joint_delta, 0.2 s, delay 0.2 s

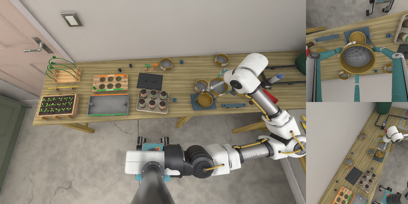R joints 119 81 -84 128 102 -106 -4, 452 -400 264, 22 -5 -98, 60 80 9, 109, tips 0 -59 199, 53 31 200, -54 31 200. Torso joints 335. Base. Camera 72 -8 961, 36 1 -93, 2 -100 -1

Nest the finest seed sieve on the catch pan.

R395543449545411601492485t500513500i479490499m519491499 B500500500
